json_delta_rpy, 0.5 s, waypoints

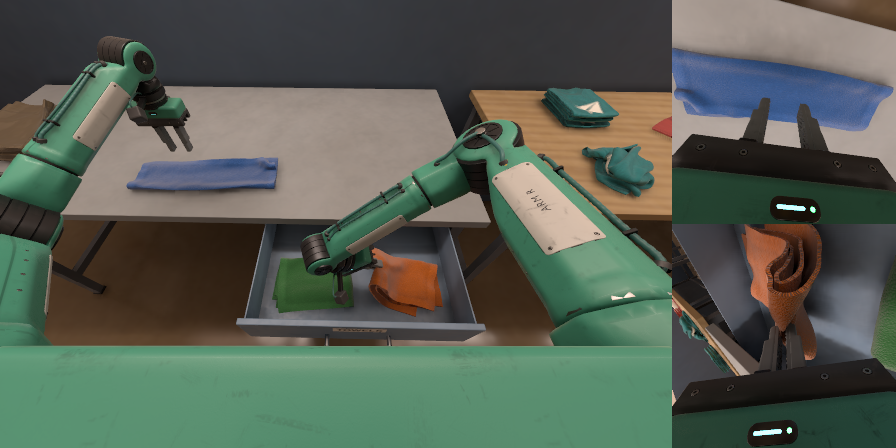R 439 -110 759, 21 -72 -66, 1 68 -73, 6. L 691 420 959, 0 0 -100, 0 100 0, 34. Base. Head 0 54. Camera 129 2 1388, 58 0 -81, 0 -100 0

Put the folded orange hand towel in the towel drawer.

{"right": {"position": {"x": -5.1, "y": 56.4, "z": -30.0}, "rotation": {"roll": -4.1, "pitch": -0.1, "yaw": -0.2}, "grip": 0.04}, "left": {"position": {"x": 0.1, "y": 0.4, "z": -0.4}}, "base": {"forward": 0.1, "left": 0.1, "turn_left": 0.0}}
